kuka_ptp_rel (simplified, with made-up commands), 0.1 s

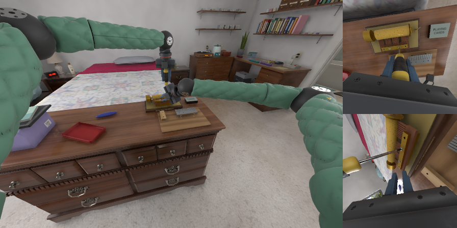R joints 90 45 -90 116 56 -44 -47, 804 -22 114, 60 56 -58, -42 -40 -82, 14. L joints 115 15 -109 77 116 -85 43, 863 -48 215, 0 -1 -100, -23 -97 1, 29. Torso joints 449. Base. Head -6 35. Camera 143 -9 461, 81 -8 -58, -10 -100 0

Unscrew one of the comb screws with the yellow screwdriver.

R: PTP_REL {A1 -0.04, A2 -0.01, A3 -0.01, A4 0.00, A5 -0.06, A6 0.01, A7 0.02}
L: PTP_REL {A1 0.79, A2 -0.29, A3 -1.33, A4 0.05, A5 1.05, A6 0.87, A7 10.92}
L: GRIP(0.0)
